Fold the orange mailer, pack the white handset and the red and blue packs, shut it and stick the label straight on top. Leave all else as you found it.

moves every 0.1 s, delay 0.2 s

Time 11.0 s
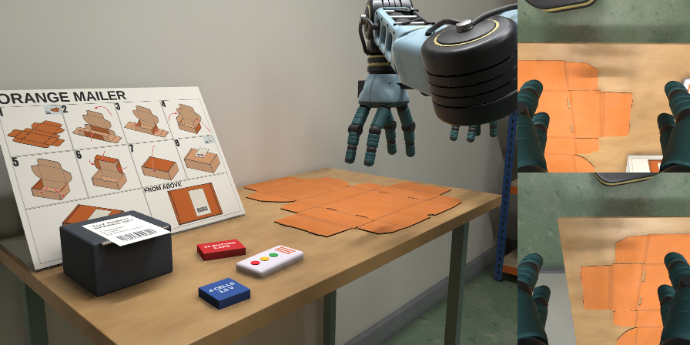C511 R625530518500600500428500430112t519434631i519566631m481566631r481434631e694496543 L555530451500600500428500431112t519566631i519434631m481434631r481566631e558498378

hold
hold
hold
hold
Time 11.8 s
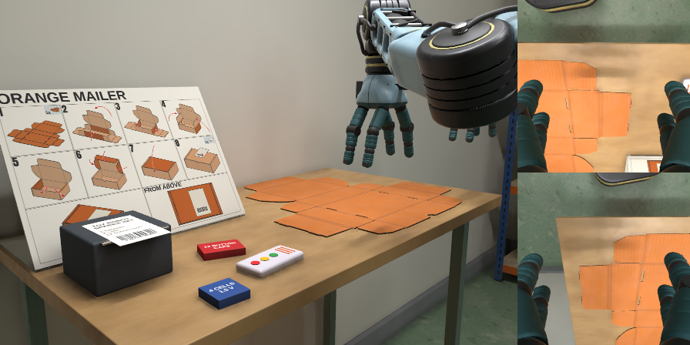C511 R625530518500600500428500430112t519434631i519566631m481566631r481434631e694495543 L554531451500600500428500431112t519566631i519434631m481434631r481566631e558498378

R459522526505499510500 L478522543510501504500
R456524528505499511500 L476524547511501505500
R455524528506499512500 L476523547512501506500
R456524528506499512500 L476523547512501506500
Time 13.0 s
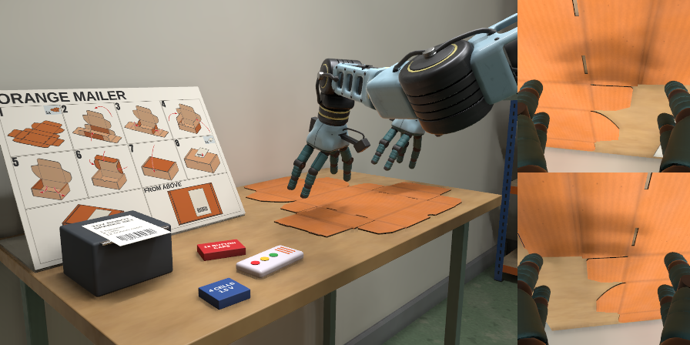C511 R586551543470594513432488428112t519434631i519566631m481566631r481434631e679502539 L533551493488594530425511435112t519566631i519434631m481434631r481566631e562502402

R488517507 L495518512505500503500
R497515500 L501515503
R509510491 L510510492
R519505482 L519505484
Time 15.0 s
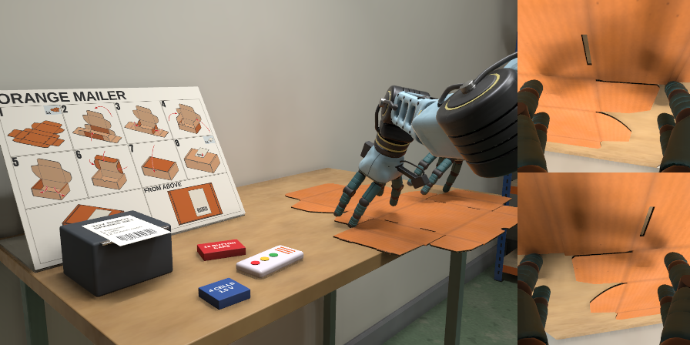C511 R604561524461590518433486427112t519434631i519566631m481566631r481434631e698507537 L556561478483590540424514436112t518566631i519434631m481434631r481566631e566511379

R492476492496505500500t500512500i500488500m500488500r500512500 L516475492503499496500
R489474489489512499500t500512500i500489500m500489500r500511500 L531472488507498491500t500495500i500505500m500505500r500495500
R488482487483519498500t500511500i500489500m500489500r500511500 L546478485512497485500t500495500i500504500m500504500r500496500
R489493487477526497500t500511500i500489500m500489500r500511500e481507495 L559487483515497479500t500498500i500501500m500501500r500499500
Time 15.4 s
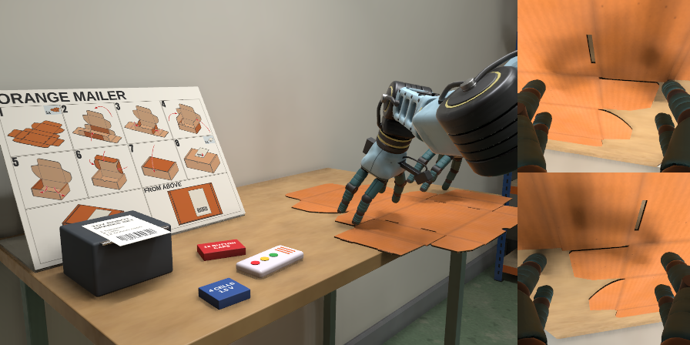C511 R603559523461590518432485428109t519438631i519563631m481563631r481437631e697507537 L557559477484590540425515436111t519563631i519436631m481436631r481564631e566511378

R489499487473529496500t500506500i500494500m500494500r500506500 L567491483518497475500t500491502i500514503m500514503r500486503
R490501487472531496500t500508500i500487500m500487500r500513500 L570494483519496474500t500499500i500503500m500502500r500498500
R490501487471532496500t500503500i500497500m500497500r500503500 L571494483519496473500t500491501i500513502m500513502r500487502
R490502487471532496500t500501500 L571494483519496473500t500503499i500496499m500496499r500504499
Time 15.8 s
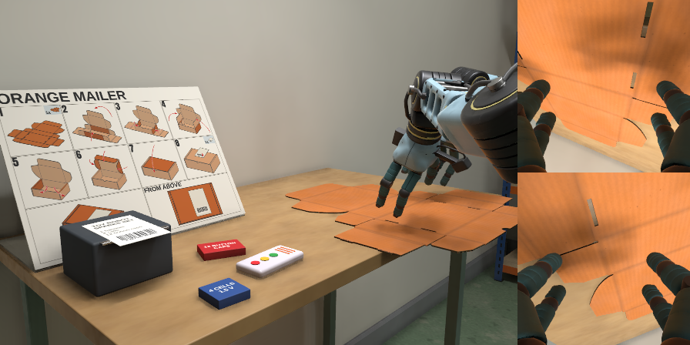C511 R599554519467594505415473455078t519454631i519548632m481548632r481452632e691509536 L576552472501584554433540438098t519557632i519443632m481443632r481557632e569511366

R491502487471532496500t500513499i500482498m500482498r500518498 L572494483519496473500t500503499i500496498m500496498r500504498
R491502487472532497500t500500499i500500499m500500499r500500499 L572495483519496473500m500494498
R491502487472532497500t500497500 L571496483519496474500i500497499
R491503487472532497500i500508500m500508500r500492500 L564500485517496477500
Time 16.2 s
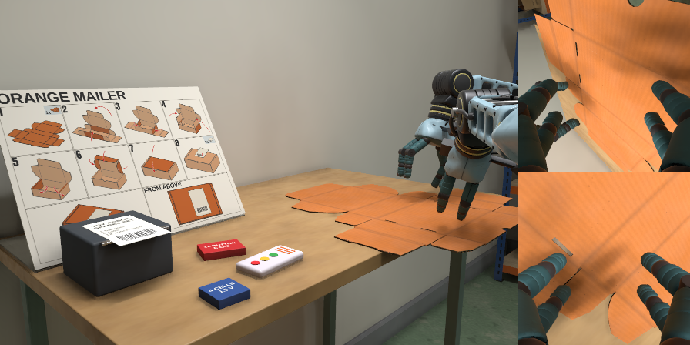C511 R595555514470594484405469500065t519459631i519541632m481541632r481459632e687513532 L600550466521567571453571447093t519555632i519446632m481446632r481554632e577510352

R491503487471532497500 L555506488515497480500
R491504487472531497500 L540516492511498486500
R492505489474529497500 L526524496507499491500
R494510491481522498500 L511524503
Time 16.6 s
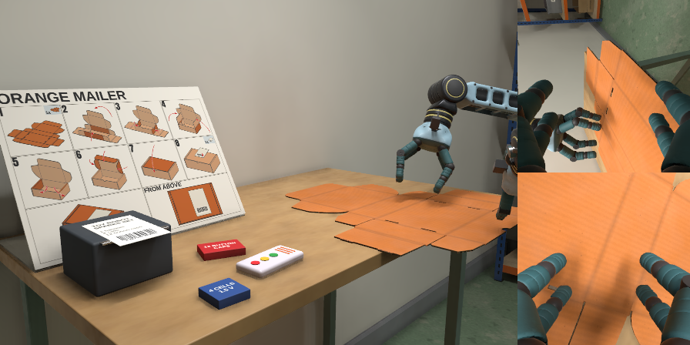C511 R592555509464588468411479540069t519457631i519542631m481542631r481458631e688518528 L620549462532546583476588460097t519557631i519443631m481443631r481557631e588511342

R497515494488514499500 L501519510
R499518497494507500500 L494510516
R500515499 L491501518
R500510500 L493490514499502500500
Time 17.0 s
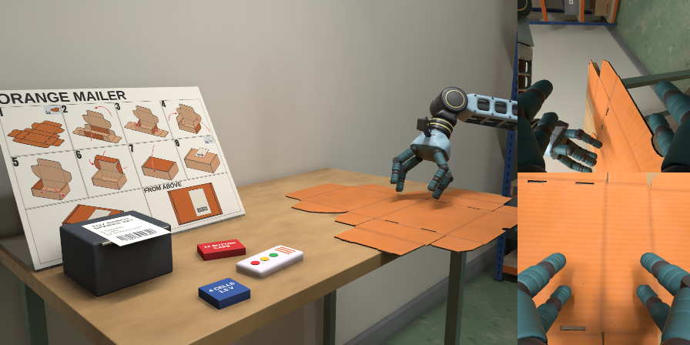C511 R589558505455578456429498570070t519456631i519543631m481543631r481457631e690522523 L628556462535536587486593467098t519557631i519443631m481443631r481557631e589514344

L495480509498503501500
R501504499 L496474507497503501500
L494471509497504502500r500496502
Rr500497501 L491472512498504502500r500494502e490501510
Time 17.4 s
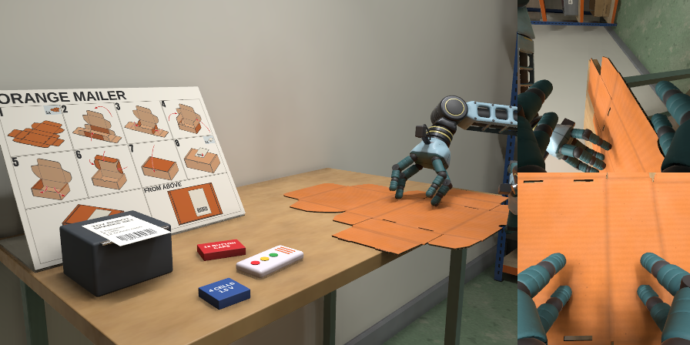C511 R589562505453576455431500572070t519456631i519543631m481544631r481458631e690523522 L626555467536537586486593466098t519557631i519443631m481443631r481560630e586515349

Rr500496501 L488473515498505502500r500492503
Rr500494501 L485477519498505503500r500490503
L483481521498505503500r500489503
Rr500493501 L482487523498505503500r500489503
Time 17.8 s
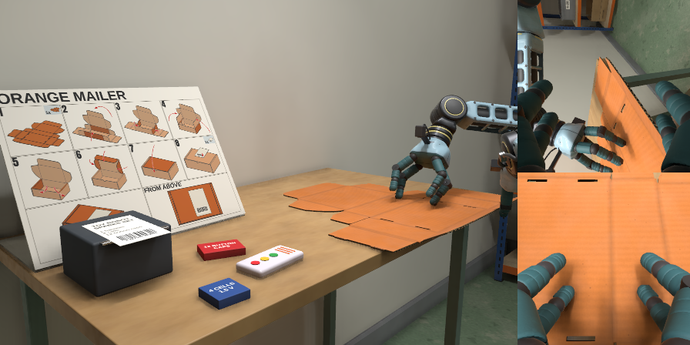C511 R589561505454576455431501572070t519456631i519543631m481543631r481461631e690523522 L624546469539541582484591463098t519557631i519443631m481443631r481563629e583515351

Rr500492500 L481492524497505503500r500490503
L481497525496504503500r500491502
Rr500491500 L481501525495504504500
Rr500491500 L482507524495504504500
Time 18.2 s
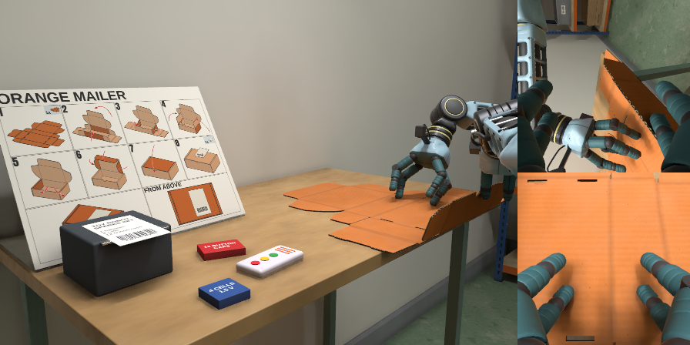C511 R589561505453576455431500572070t519456631i519543631m481543631r481460631e690524522 L618541476542545579480589460098t519557631i519443631m481443631r481558631e577516359

Rm500501500r500490500 L484511521496504504500
L489509515
Rr500489500 L494505508499501502500r500497501
Rm500502500r500489500 Lr500499500
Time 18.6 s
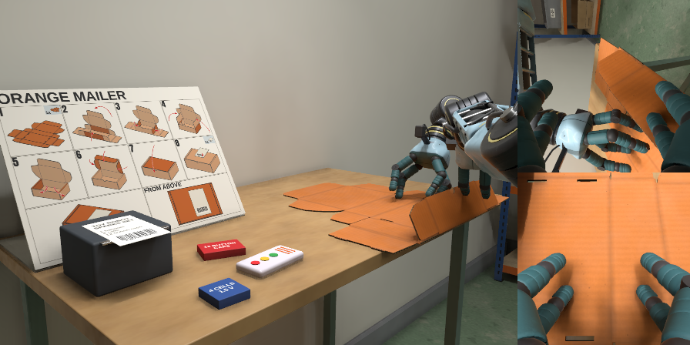C511 R588561505453576455431500572070t519456631i519543631m481543631r481460631e690524522 L612543483544551574475586456098t519557631i519443631m481443631r481554632e574517369

Rr500488500 Lr500501500
Lr500503499
Rt500505500i500494500m500494500r500499500 L499497499r500504499
Rt500511500i500489500m500489500r500509500 L497482496r500505499
Rt500503500i500495500m500494500r500505500 L495467492499500501500r500506499
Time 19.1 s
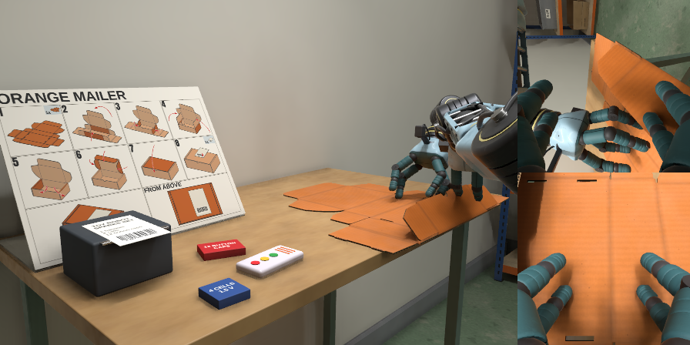C511 R588561505453576455431500572070t519456631i519543631m481543631r481458631e690524522 L610545486544553572473585454098t519557631i519443631m481443631r481551632e573517371

Rt500512498i500480497m500476497r500524497 L490467491493498504500r500506499
R501502500t500524494i500463488m500459488r500542488 L485478492485496507500r500505499
R502492503500499500500t500533489i500454479m500449478r500553478 L480496495476493510500r500503499
R504482509499498501500t500494501i500511502m500509502r500496501 L477508497469491512500r500500499
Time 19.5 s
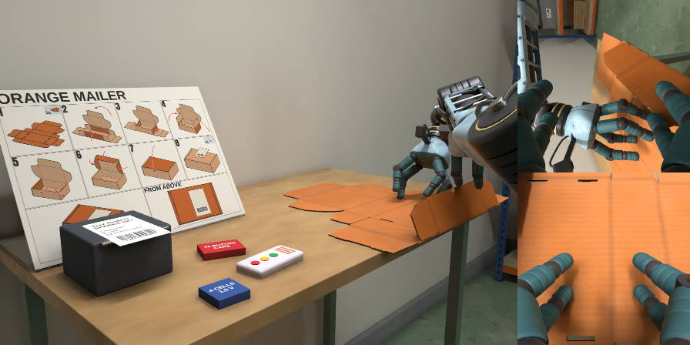C511 R589561505453576455431500572056t519463631i519535631m481540631r481459631e690524522 L609538485544554572473584454098t519557631i519443631m481443631r481555632e571514370

R512477523497496503500t500482505 L475516497465490515500r500499500
R520482536495494505500 L474519497463489516500
R526489549493493506500 L474520497463489516500
R528493556492492507500i500506501r500495501 L474521498464489516500
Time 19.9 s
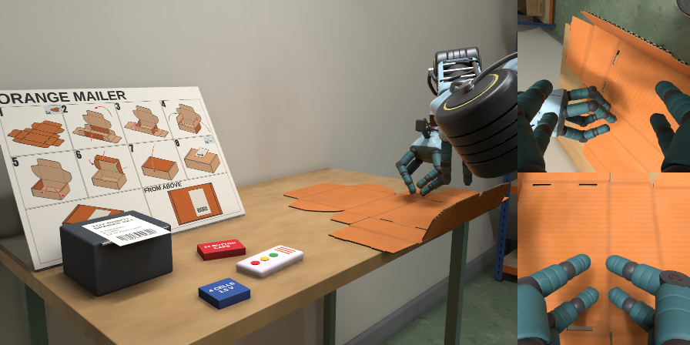C511 R590557508454575454430501571026t519475630i519517628m481519628r481481628e691522524 L601538483529580553469560427098t519557631i519443631m481443631r481558631e566511381

R529495559491491508500 L477524497467491514500
R529496558491490508500 L482528496473492512500
R526500552491491507500 L489534495481495508500
R522506543491491507500 L495538495489497505500
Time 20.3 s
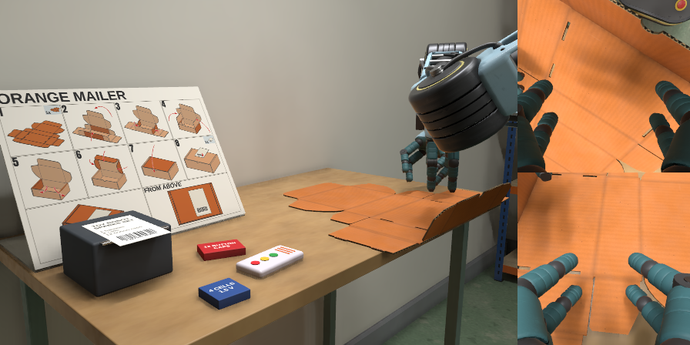C511 R599554526453567443423501564047t519468631i519531631m481531631r481469631e696518528 L592546481508598518471519406098t519557631i519443631m481443631r481557631e564507400

R513516527491492507500 L499536495495498503500
R506524512491492506500 L500530497
R501521501494494504500 L500524497
R500512498 L500518498501500501500
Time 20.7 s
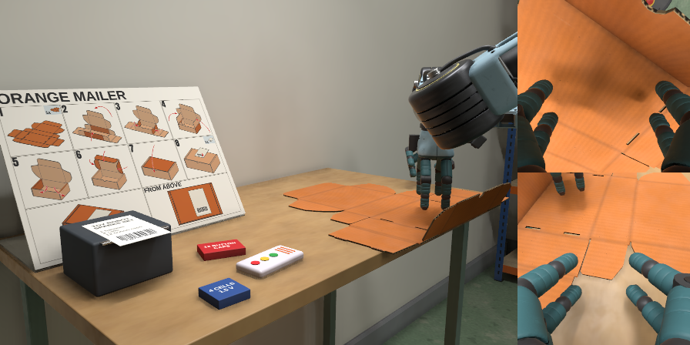C511 R607556542453555431417500556048t519468631i519532631m481531631r481468631e691515531 L589558480501600500475501403098t519557631i519443631m481443631r481557631e567508406

L502509497507500507500
L504500495515500515500
L505498493521500520500
L506497492523500521500
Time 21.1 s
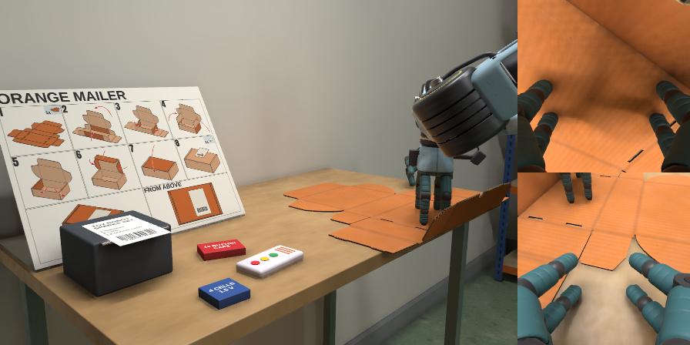C511 R608561543455549425414500551048t519468631i519532631m481531631r481468631e685515531 L589565480498600501476501403098t519558631i519443631m481443631r481557631e568510405

L506498493524501521500
R498499497 L506498493522501520500t500499501
R491500490497499502500 L504500495517501515500
R483500482494498503500 L502501497
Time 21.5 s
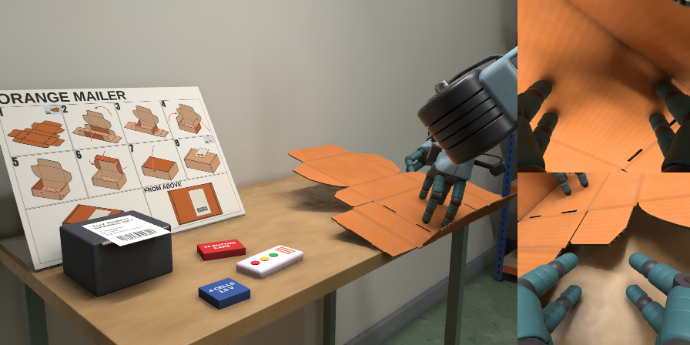C511 R608561542455550426414500551048t519468631i519532631m481531631r481468631e685515531 L590562478475593525474518405099t519557631i519443631m481443631r481557631e567512397

R475500475490497505500
R472500471489496506500
R471500470489496506500
R473500471491496505500 L498503500501500499500
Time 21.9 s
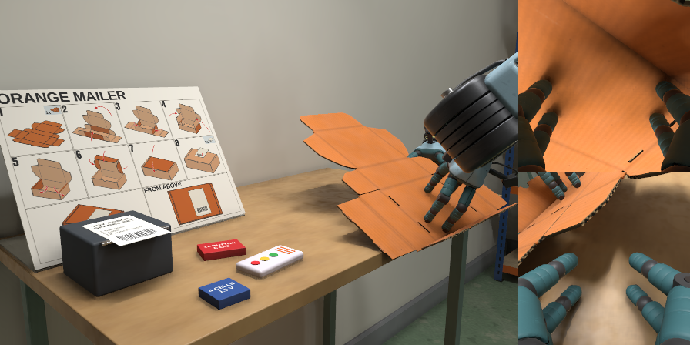C511 R603561538455544422413500550048t519468631i519532631m481531631r481468631e680516529 L591561477463585537470527409099t518557631i519443631m481443631r481557631e568513394

R481500479 L497504501497500496500
R490499488 L496506503492500492500i500501500r500499501
L495507504489500489500e497494510
L495508504488500487500t501499500
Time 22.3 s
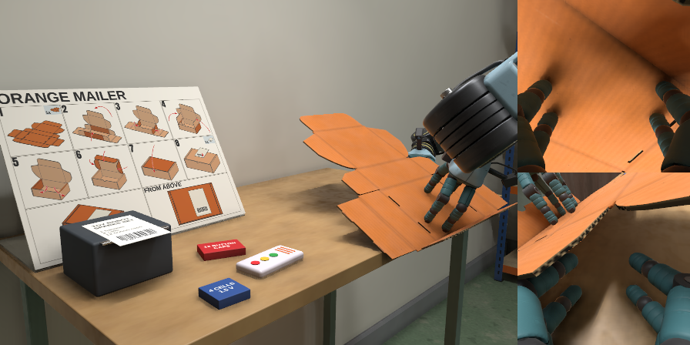C511 R594561528457532416411500546048t519468631i519532631m481531631r481468631e669515525 L591561477464586536471526408098t518557631i519443631m481443631r481557631e568513394

R500500500 L495509504488500487500t501498500r500499500
L495509504488500487500
R500498499499500500500 L495511503487500487500
L495512503486500486500
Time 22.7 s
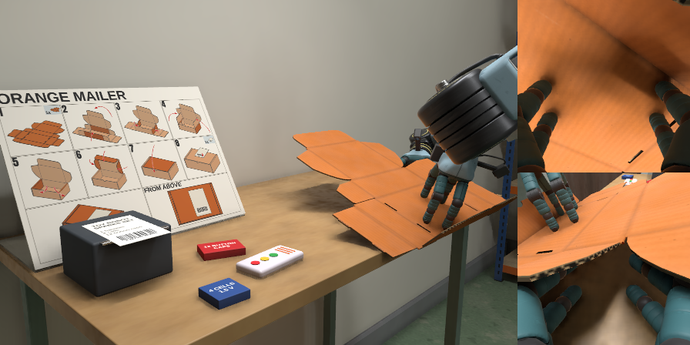C511 R593561527457532416411500546047t518469631i519532631m481531631r481468631e669516525 L590562478475594525473518405098t518557631i519443631m481443631r481557631e567511398

Rt501498501 L496512502486500486500
L497513502487500487500t500499501
L498512501491500491500m500500501
Lr500498501
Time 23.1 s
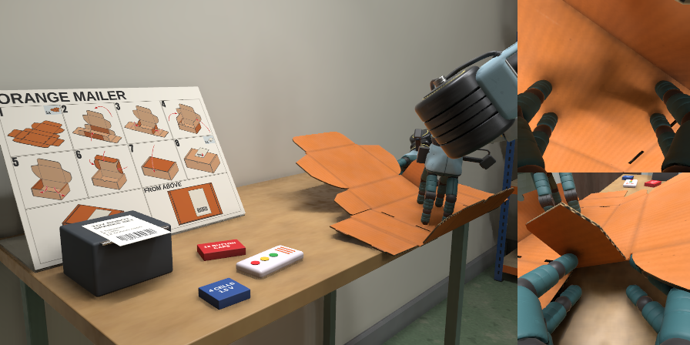C511 R593561527457531415411500545049t518467631i519532631m481531631r481468631e668515525 L589564479492599508476506403098t519556631i519443631m481443631r481558631e568510403

Ri500499500
Rt501502499 Lr500497501
hold
Lt499499501
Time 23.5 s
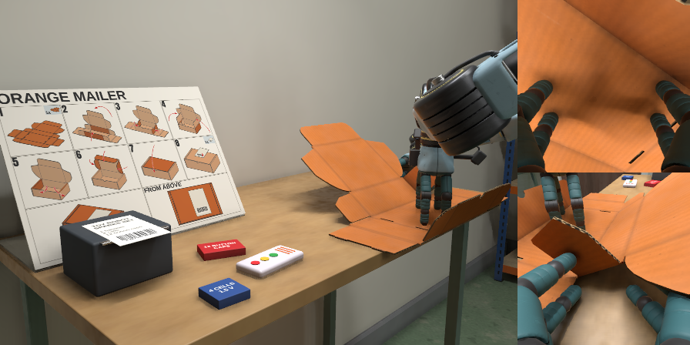C511 R593561527457531415411500546050t519466632i519533631m481531631r481468631e668515525 L589565480499600501476500403098t519557631i519443631m481444631r481558631e568510406

R502497493500502501500i500498500 Lr500496501
R504494485500504501500t500501500
R507493479500505501500
R509493476500505500500t499501500i500497499
R509495474500506500500i500495499e539516490 Lt500498500m500498500
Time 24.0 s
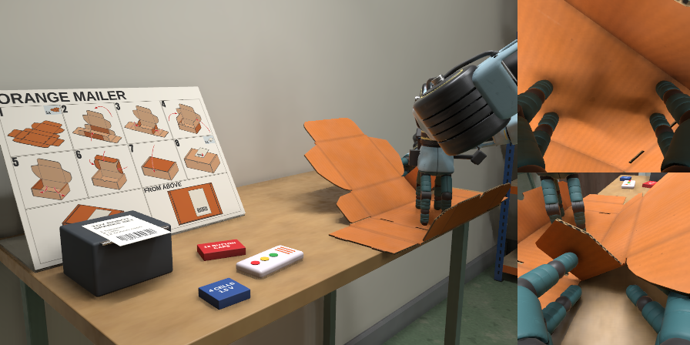C511 R594560525454531417412500548050t519468631i519534631m481531631r481468631e673518524 L589565480499600500476500403098t519558631i519444631m481444631r481557631e569510406

R508495474500508500500
R506496473500509501500i500492499 Lr500497500
R504496473500510501500i500491499 Lm500498500
R502497473501511503500i500490499 Li500500501
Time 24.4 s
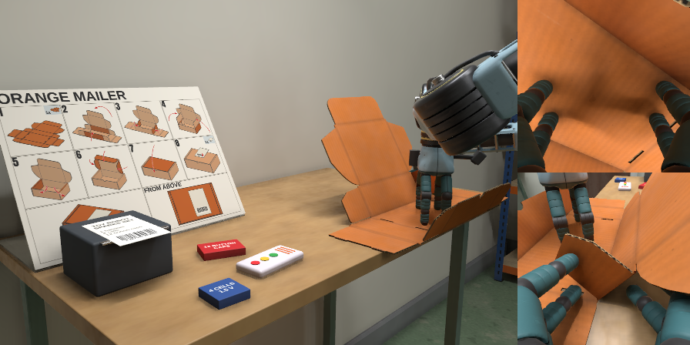C511 R596558519449532420416500554052t518469631i519536631m481531631r481468631e686524521 L589565480499600500476500403098t519557631i519443631m481444631r481557631e569510406

R500497474503510504500t500500501
R499502481503507504500t500499501i500490500 Lt500498501r500497501
R499507490i500490500
R499512496
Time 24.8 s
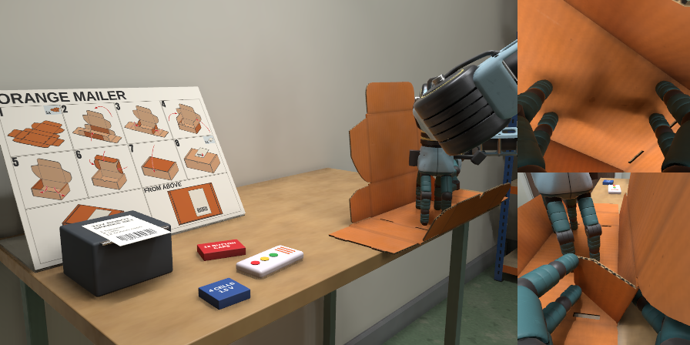C511 R597557510437532429424496565050t518468631i519534631m481531631r481468631e698528515 L589565480500600500476500403098t519557631i519443631m481443631r481557631e569510406

R499514498i500492499
R499513499500500500500
R500512499 L500507499r500498501
Rt501501499 L500499498500501500500m500498499
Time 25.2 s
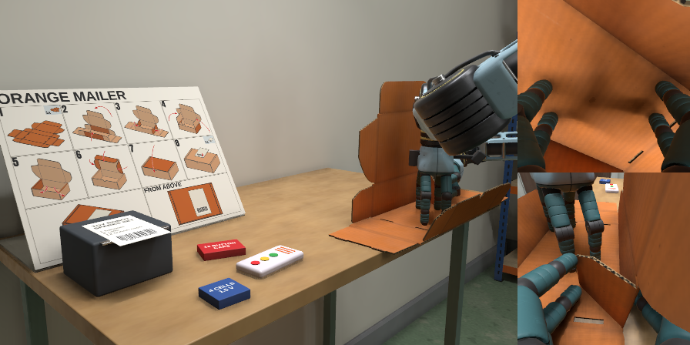C511 R596560508435531430426495567048t518467632i519531631m481531631r481468631e699529513 L589565480500600500476500403098t519557631i519443631m481443631r481556631e569510406

L499489498t499498501
L496479497i500501500
L493473497t500501500m500501500r500501500
L494480497
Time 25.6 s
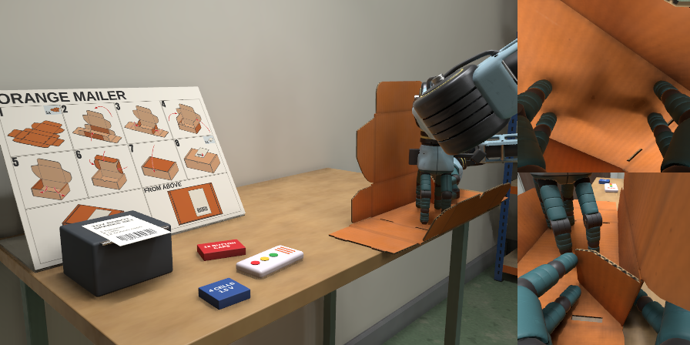C511 R596561509435530430426496567047t519468631i519531631m481531631r481468631e698529512 L588563479500600500476500403096t518555632i519443632m481442631r481555632e568510406

Rt499501500 L497489498t501502499r500502499
hold
Ri500494499
hold
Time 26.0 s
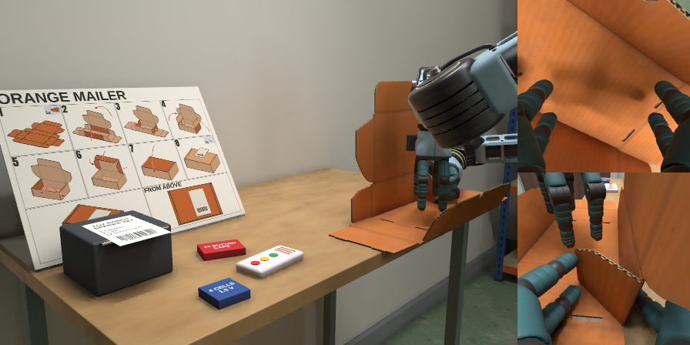C511 R596561509435530430426496567047t519468631i519531631m481531631r481468631e698529512 L587557479500600500475500403097t519557631i519444632m481442631r481556631e566507405

L500499498501501499500t500494500i500505499m500507500r500494500
L497491490507507496500t500488500i500511499m500513500r500487500
L494481481513515493500t500488500i500511500m500513500r500487500
L492474474518521491500t500488500i500512500m500512500r500488500
L491473471519523489500t500488500i500512500m500512500r500488500
